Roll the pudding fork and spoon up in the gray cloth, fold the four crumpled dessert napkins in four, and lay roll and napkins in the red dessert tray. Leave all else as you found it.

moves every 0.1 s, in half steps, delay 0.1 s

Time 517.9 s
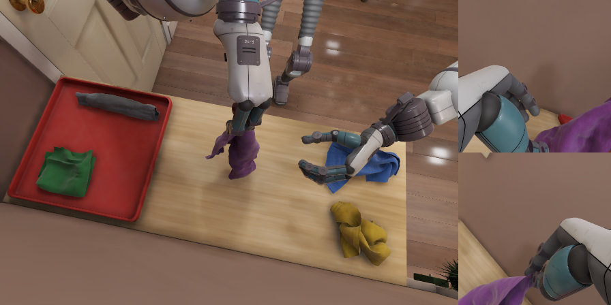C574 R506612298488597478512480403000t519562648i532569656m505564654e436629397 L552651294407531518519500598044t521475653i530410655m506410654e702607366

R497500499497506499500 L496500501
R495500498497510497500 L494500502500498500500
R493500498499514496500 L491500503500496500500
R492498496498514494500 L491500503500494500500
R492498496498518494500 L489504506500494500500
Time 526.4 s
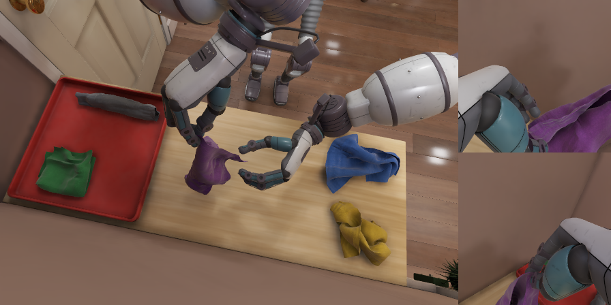C574 R488609291497594466407486467000t519561649i531570656m505563654e434602391 L513656289402521500500500600039t521472653i530413655m506412654e658590343

hold
L496500499
hold
hold
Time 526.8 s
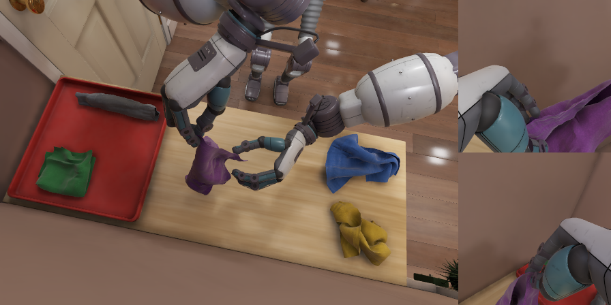C574 R488609291498594466407486467000t519561649i531570656m505563654e434602391 L510656289402521499499500600039t521472653i530413655m506412654e655590342

hold
hold
hold
L502500499
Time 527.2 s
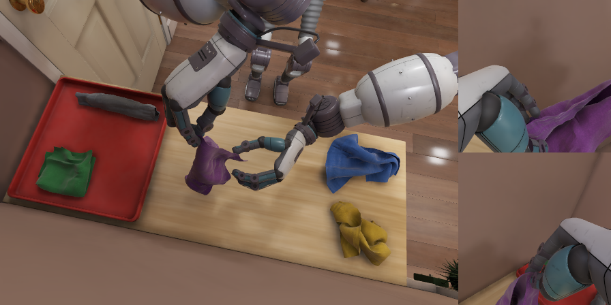C574 R488609291498594466407486467000t519561649i531570656m505563654e434602391 L510656289402521499499500600039t521472653i530413655m506412654e655590342

hold
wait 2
Lt500499500i500502500m500501500
Lt500495500i500505500m500504500
Li500505500
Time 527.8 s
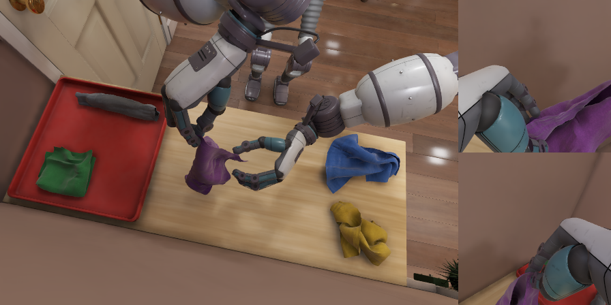C574 R488609291498594466407486467000t519561649i531570656m505563654e434602391 L510656289402521500500500600038t521471653i530413655m506413654e655590342

Lt500496500i500505500m500504500
Lt500496500i500505500m500504500
Li500505500m500504500
Lt500496500i500505500m500504500
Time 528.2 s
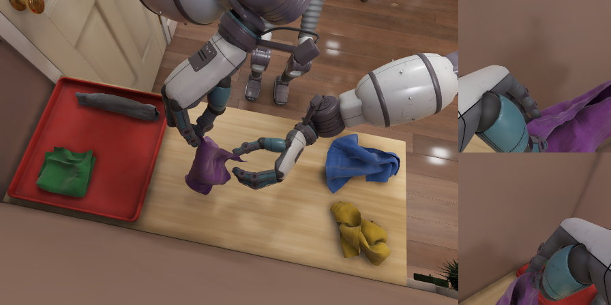C574 R488609291498594466407486467000t519561649i531570656m505563654e434602391 L510656289402521499499500600028t522466653i530419655m506417654e655590342

Lt500496500i500505500m500504500
Lt500496500i500505500m500504500
Lt500496500i500506500m500504500
Lt500496500i500506500m500504500
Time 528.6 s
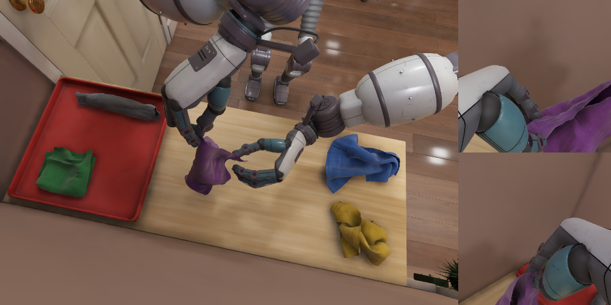C574 R488609291498594466407486467000t519561649i531570656m505563654e434602391 L510656289402521499499500600016t522461653i530426655m506423654e655590342

Lt500496500i500506500m500504500
Lt499496500i500506500m500505500
Lt499496500i500505500m500505500
Lt500496500i500504499m500505500
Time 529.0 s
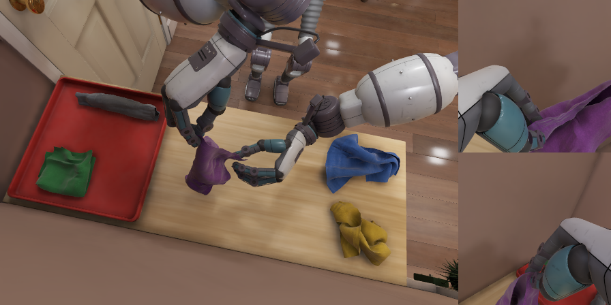C574 R488609291498594466407486467000t519561649i531570656m505563654e434602391 L510656289402521499499500600007t522457653i530432655m506427654e655590342

Lt500496500i500506499m500505500
Lt500495500m500505500
Lt500495500m500505500
Lt500493500m500505500
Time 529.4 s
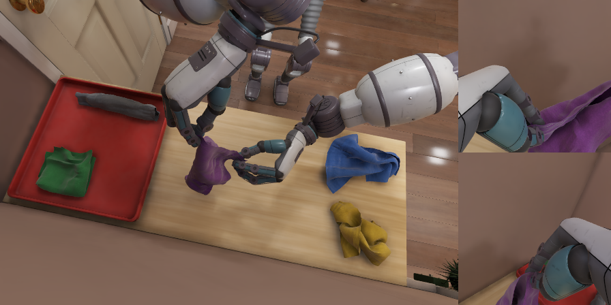C574 R488609291498594466407486467000t519561649i531570656m505563654e434602391 L510656289402521499499500600000t521454654i530436655m506433654e655590342

Lt500496499i500503499m500502500
Lt502484495i499512496m500504498
Lt504471488i498521491m501508495
Lt505462483i498527488m501511494
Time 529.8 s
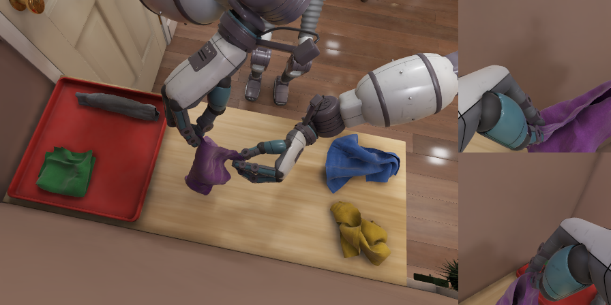C574 R488609291498594466407486467000t519561649i531570656m505563654e434602391 L510656289402521499499500600000t521452654i530436655m506438654e655590342

Lt505463483
Li495524488
hold
hold
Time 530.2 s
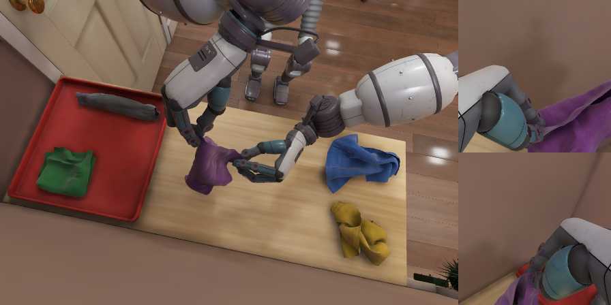C574 R488609291498594466407486467000t519561649i531570656m505563654e434602391 L510656289402521500500500600000t520451654i530438655m505440653e655590342

Li497525488
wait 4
Le496490499
Le484476497
Le475464496
Le478464497
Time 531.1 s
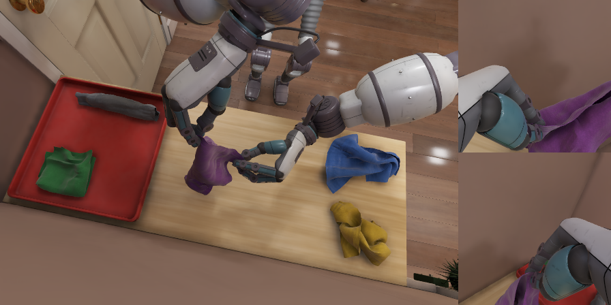C574 R488609291497594466407486467000t519561649i531570656m505563654e434602391 L511656288402521499499500600000t520450653i530438655m505440653e654588342

R498500501500498500500e495490504 L501498502499502498500
R499502503503494501500e492484507 L504496505499506498500
R499500503503492501500e486480514 L507494506501508497500e520506503
R499500503501492502500e487480516 L507490506502508499500e522504503
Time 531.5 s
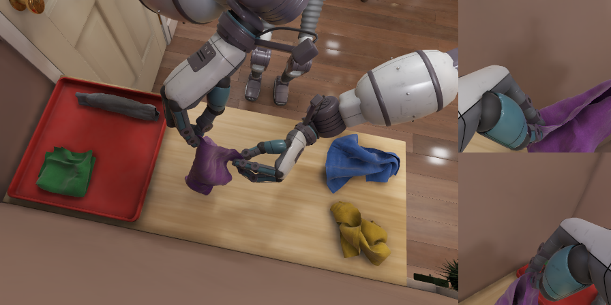C574 R487610291498594467407485465000t519561649i531570656m505563654e433600392 L510656289402522501501500600000t520450653i530438655m505440653e652584341

R497502503501490502500e485488516 L507492508501508497500
R495504504501488502500 L505490509499510498500
R495504504503488501500 L505488507499510498500
R497504503503488501500 L507490508501512497500
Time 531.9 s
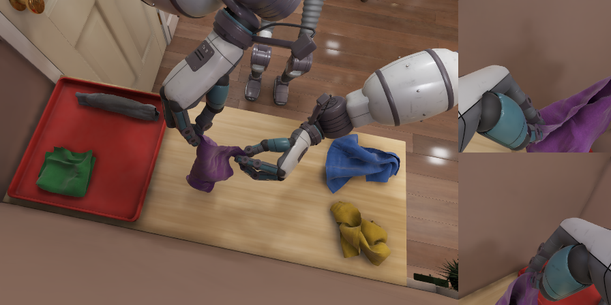C574 R487610292499594467410484459000t519561649i531570656m505563654e431598394 L512654291403523507507500600000t520450653i530438655m505440653e656584342

R497502503503486501500 L507486508501512496500
R495504504501486502500 L508488510501512496500
R493502505501486502500 L506486511499512496500
R493504505501484504500 L508486510498512494500
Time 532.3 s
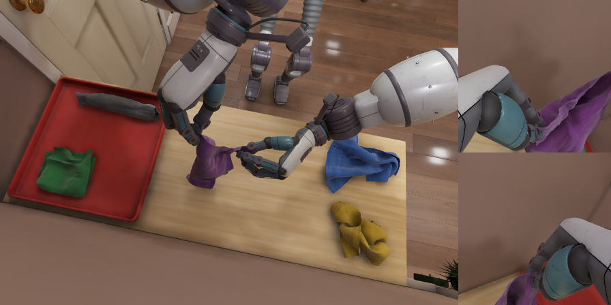C574 R486611292500595469415484450000t519561649i531570656m505563654e428598398 L513652293404525515515499599000t520450653i530437655m505440653e660584344

R495504504503482503500 L510484509497512492500
R496504506503482503500 L510484511499514492500
R496504506503482501500 L509484512499514492500
R495504504501482504500e483496523 L508482510497512491500
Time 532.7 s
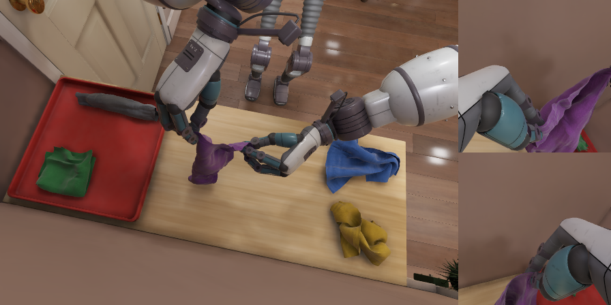C574 R485612293501596471422483440000t519562649i531570656m505563654e425599401 L515649296407530522523500597000t520450653i530437655m505440653e665584345

R493506505501482504500 L508480510497512491500
R493504505503482503500 L508480510496512489500
R494504507503480501500 L510484509498512488500
R493504505503480501500 L507478508495512487500
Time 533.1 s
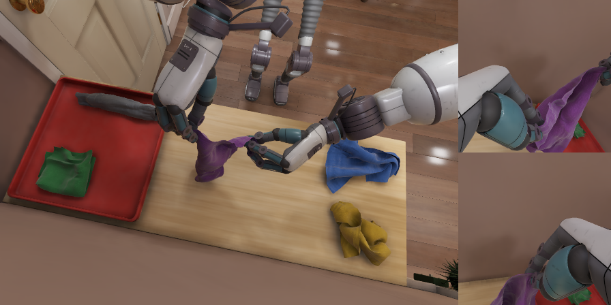C574 R484613294502596473430482431000t519562649i531570656m505563654e422598406 L517646298412537529531500595000t520450653i530437655m505440653e669585347

R494506507503480503500 L509482507495510487500
R493504505503480503500e487512522 L507480508493510486500
R493504505501480504500 L507480508494510485500e513498506
R493506505503478503500i497473488m502490494 L507480506494510483500e510496505
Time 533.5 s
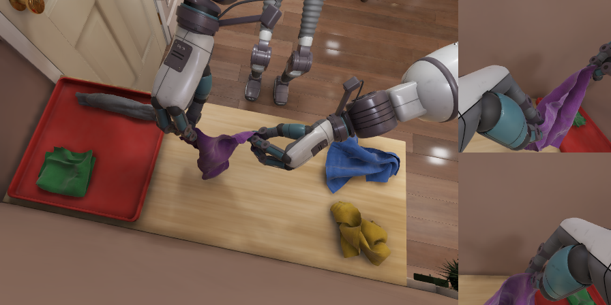C574 R483613296504597475441482421000t519562649i531570656m505563654e419599410 L519643300418546534538500593000t520450653i530437655m505440653e673584348

R494506507503478503500 L508480505492508484500e503482503
R493506505503480503500 L508480505492506484500e497460503
R494504507501480504500 L508478504492504484500e494450502
R493504505501480504500 L507480502491504482500e489444504
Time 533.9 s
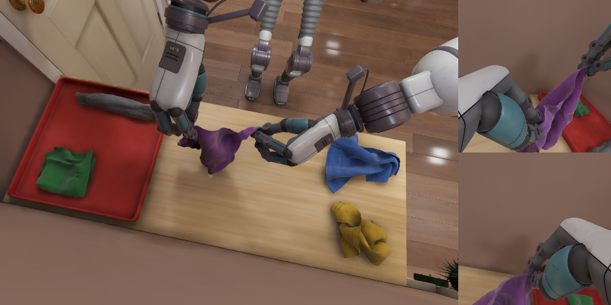C574 R482615297505597478454483413000t520562649i534569656m506563654e417600415 L521639301425556536543500590000t520450653i530437655m505440653e674580349

R494510507503478503500 L507486502491504480500
R493502505503478501500 L504476501489504483500
R494502507503480503500 L504478501489502483500
R494506507503480503500 L506482500489500483500
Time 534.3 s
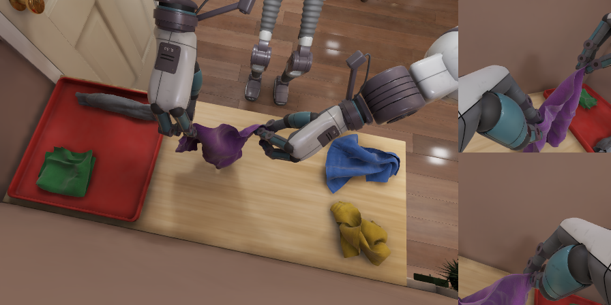C574 R481616298505598480468483407000t520562649i534569656m507563654e414601419 L522635301434567533545500589000t520449653i530437655m505440653e671569350

R495504504503480503500 L506480498489498481500
R493506505503480503500 L508482497489498481500e479438512
R493504505503480503500 L505482496487498483500e484454510
R493504505501480502500 L507482495487496483500e492472507
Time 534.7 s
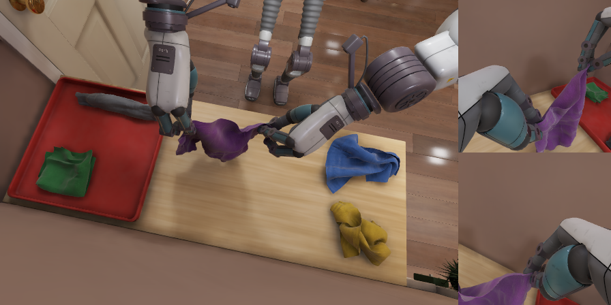C574 R480617299505598483481485403000t520562649i534568656m507564654e413601421 L524632301442577527544501590000t520449653i530437655m505440653e667556352

R495504504501482502500 L505484496488496485500e491478505
R496506506503482503500 L503482497488496485500e491478505
R495504504503482503500 L502484495488494485500e489480504
R495504504503482503500 L504484494489494487500e495486504
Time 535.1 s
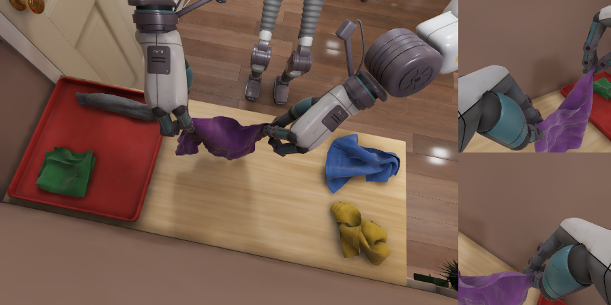C574 R478618300505599486496486401000t520562649i534568656m506564654e412601425 L525628299451585518542505591000t520449653i530437655m505440653e665550354

R495506504503482503500 L504486494489494487500e493484505
R495504504503484503500 L504484494490492489500
R495504504503484501500 L502484495490492489500
R496504506501486502500 L504486494490492491500
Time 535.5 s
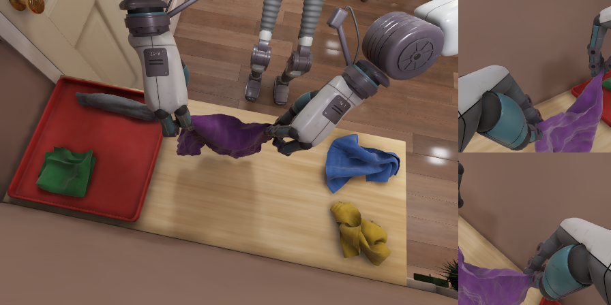C574 R477619301504599488507488401000t520562649i534568656m506564654e411601425 L526626298457590510538508592000t520449653i530437655m505440653e664547354

R495504504501486502500 L502488495490492491500
R497504503503486503500 L502488495490492491500e494494500
R497502503503486501500 L502488495491494493500e499506496
R499504503503488501500 L504490494492494495500e501510496
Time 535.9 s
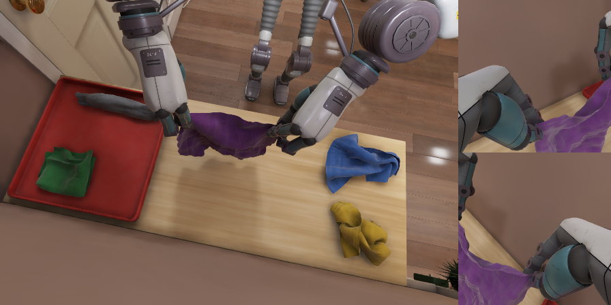C574 R476620302504599490518490402000t520562649i534568656m506564654e411601427 L527623296463593501533512593000t520449653i530437655m505440653e662545355

R497504503501490502500 L502492495492494495500e497504497
R499502503501490502500 L501492497493494494500
R497500503501492502500 L501494497493494494500
R498502501503492501500 L501492497494494496500
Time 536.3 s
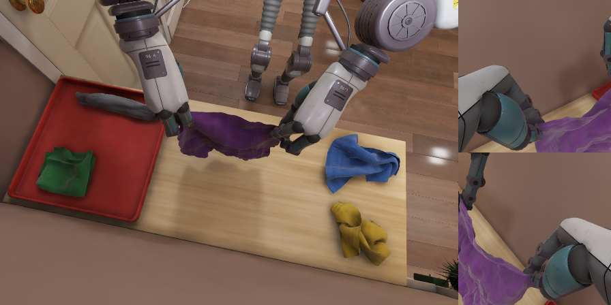C574 R476620303503600491525490404000t520562649i534568656m506564654e411601427 L528621295466594496530516594000t520449653i530437655m505440653e662545354

R498502501
L501498497
hold
hold
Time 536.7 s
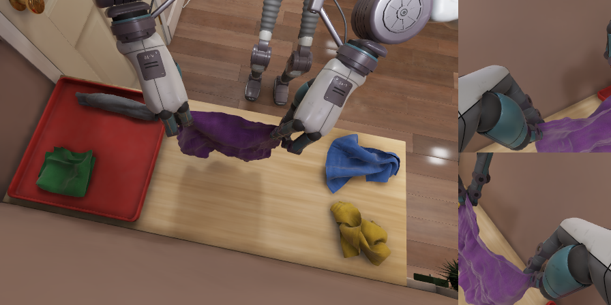C574 R475620303503600492528492404000t520562649i534568656m506564654e411601427 L528621295468594492528517594000t520449653i530437655m505440653e661544355

hold
hold
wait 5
R503502509 L503502508
R505502519503500501500 L506506517501498497500
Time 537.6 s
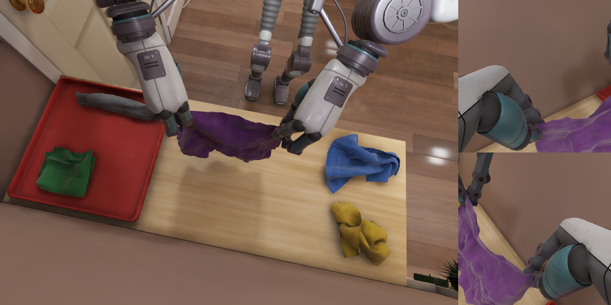C574 R476620303503600492528492404000t520562649i534568656m506564654e411601427 L528621294468594492528517594000t520449653i530437655m505440653e661544355

R507504530503502503500e493490515 L510510526
R506502534505502502500 L509510531503500497500
R508504540505502502500 L511512534503500497500e508494505
R510504539504504501500 L511512534503500497500e507490506
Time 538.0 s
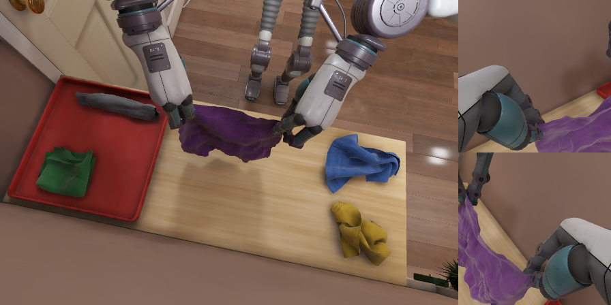C574 R477621308501600494527494404000t520562649i534568656m506564654e409600430 L530622299469595493528516595000t521449653i530437655m505440653e662544355

R510506539504504501500 L511516534505500496500
R508508540507502502500 L511518534
R507508536507502502500 L509516531505498496500
R508508529 L510516526505498496500
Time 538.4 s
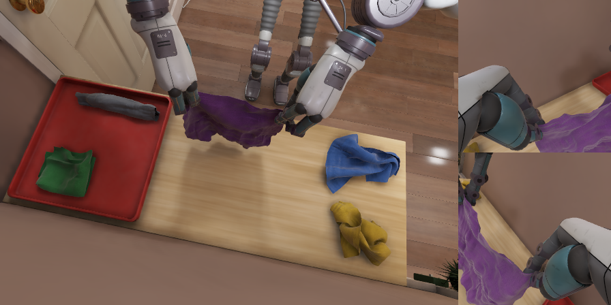C574 R479623317500600498525498403000t520562649i534568656m506564654e408599435 L532625307471596495528513595000t521449653i530437655m505440653e664544356

R506510521503502501500 L506516517505500496500
R503510514 L504520511506500498500e497500499
R499514504 L501520502508500497500
R499518496 L499522496508500497500
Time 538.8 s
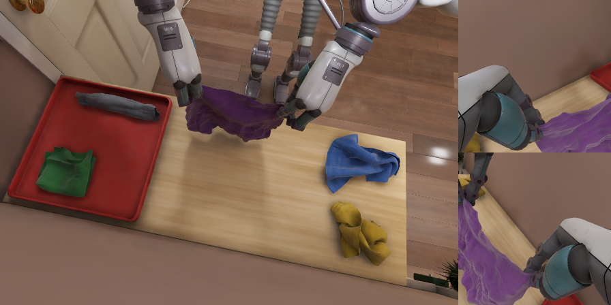C574 R480624321500600499524499403000t520562649i534568656m506564654e407599437 L533629310473596499527509596000t521449653i530437655m505440653e664544356

R497524491 L496524489508500497500
R497526486 L496526484508500497500
R498528484 L496526482508500497500
R498530482 L496526482508500497500e484510491
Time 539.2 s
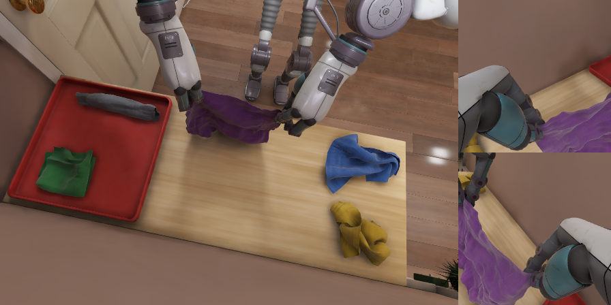C574 R479629319500600499524500403000t520562649i534568656m506564654e407601436 L533634308475597504528503596000t521449653i530437655m505440653e661546354

R496530482502500499500 L497528480508500497500e484510491
R495530481 L496528478508500499500e486512490
R495528476503500501500 L496528478508500499500
R497530474503500503500 L495530476508500497500
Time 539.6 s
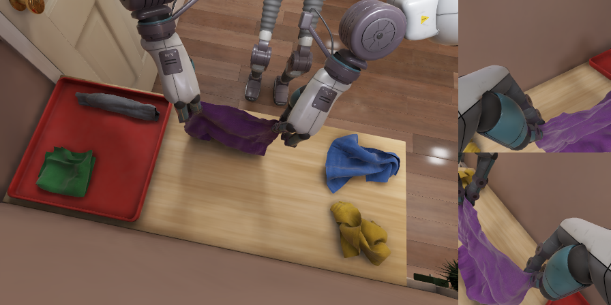C574 R478634316500600500524500403000t520562649i534568656m506564654e408603434 L532639305476597509528498596000t521449653i530437655m505440653e659548352

R495532470505500502500 L495530474506500498500
R493532469505500502500 L494532472506500498500
R495532468504500501500 L492530473506498498500
R495530468504500501500e511504472 L492530473506500498500e478518487
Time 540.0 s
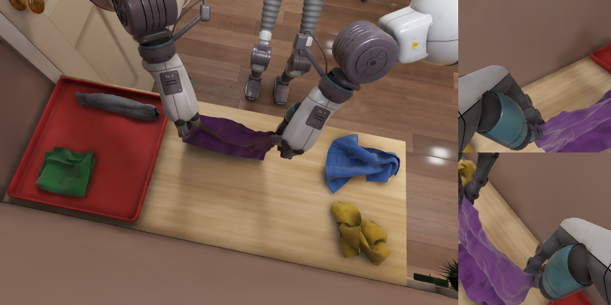C574 R477641310499600504524505403000t520562649i534568656m506564654e411606427 L531646299477596514528492596000t521449653i530437655m505440653e655554349

R495532468505500502500 L493530470506500498500e479518489
R492530467 L495530470506500498500e481522488
R495532468503500501500 L493532470506500500500e480528486
R495530468 L492528471504500501500e481524488
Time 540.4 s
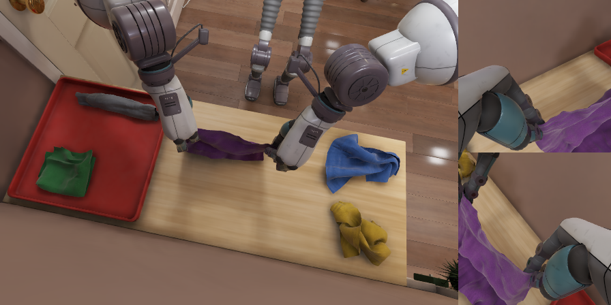C574 R476647304498600507524508403000t520562649i534568656m506564654e413607423 L530651294479596518527488595000t521449653i530437655m505440653e651557347

R493532470 L493530470504500499500
R493532469 L493530470504498499500
R492534467 L493530469504498499500
R493534464 L493534469504500499500
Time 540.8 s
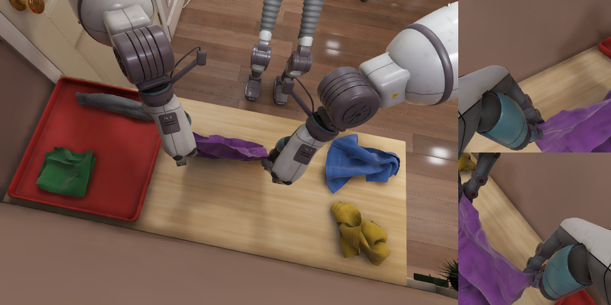C574 R475653298498600508524508403000t520562649i534568656m506564654e415609419 L529657289479596521527485595000t521449653i530437655m505440653e647562345

R493536464 L494534466
R493536464 L494534466502500499500e479528490
R494534466 L494530466502500499500e478526491
R493530469 L493530469504500499500e476526492
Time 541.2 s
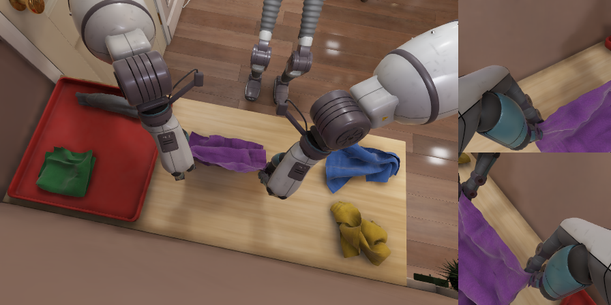C574 R473661290498600508524509403000t520562649i534568656m506564654e418613414 L528664282480595523527482595000t521449653i530437655m505440653e643569342

R492528471 L493528470e480528492
R494526472 L495524474502498499500e480524492
R496522478 L494518479e483518494
R497520486 L496516484502500499500e486516497
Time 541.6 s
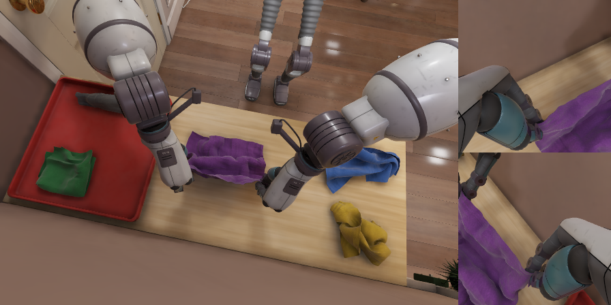C574 R472666284498600508524508403000t520562649i534568656m506564654e421615410 L526669276481595525527480594000t521449653i530437655m505440653e639574341

R499508492 L497508492
R499498496500500500500
L501502502
R500500500
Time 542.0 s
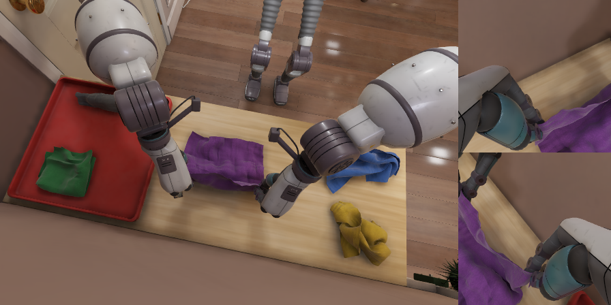C574 R472669282498600508524508403000t520562649i534568656m506564654e423616408 L526672274481595526527479594000t521449653i530437655m505440653e637576340

hold
hold
hold
R502500499
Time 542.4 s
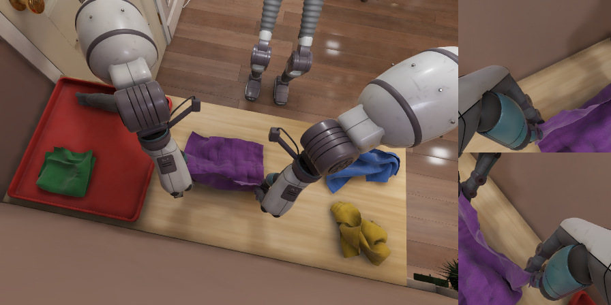C574 R472669282498600508524509403000t520562649i534568656m506564654e423616408 L526672274481595526527479594000t521449653i530437655m505440653e637576340

hold
hold
hold
R500498506498500501500 L501498504496500501500
R500496513496502499500 L502496510492500503500
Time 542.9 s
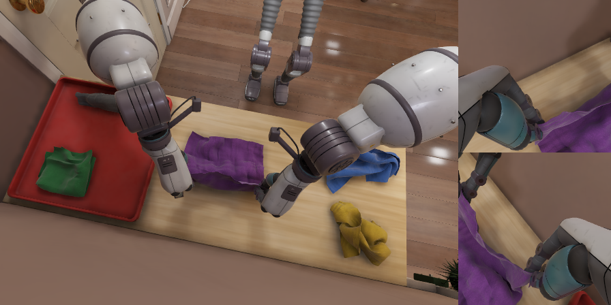C574 R472669282498600508524509403000t520562649i534568656m506564654e423616408 L526672274481595526527479594000t521449653i530437655m505440653e637576340

R503494520496502499500 L504492516489500504500
R504492522495502498500 L505490519487500505500
R505492524493502498500 L506492521485500506500
R503494525493504498500 L504494522485500506500e518472508
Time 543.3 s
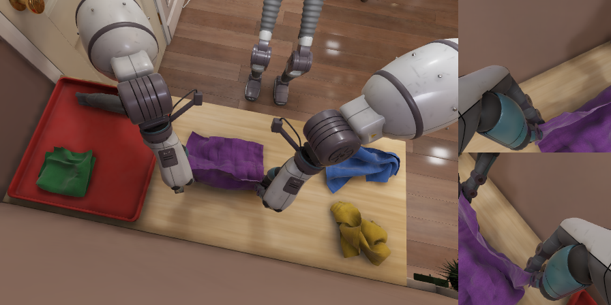C574 R472668285499600505523505403000t520562649i534568656m506564654e420616412 L526670276479596519527487595000t521449653i530437655m505440653e640573341

R505496526493504498500e482494528 L504496522484500504500
R503498525 L505498524484500504500
R503498525496502499500 L505498524485500506500
R504506528495502498500 L505504526487500505500
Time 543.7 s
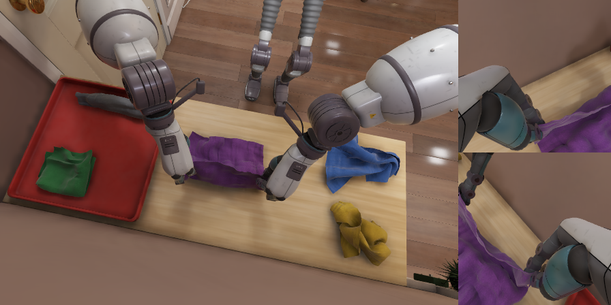C574 R473666290499600500521500402000t520562649i534568656m506564654e417615418 L527669280476597508528499596000t521449653i530437655m505440653e644568342

R504506528493504498500 L505506524485500506500
R503506531493504498500 L501506527484500504500e526520501
R503510533493502498500 L503510531484500504500e523526500
R503512533493502498500 L503510531483500506500e525530499
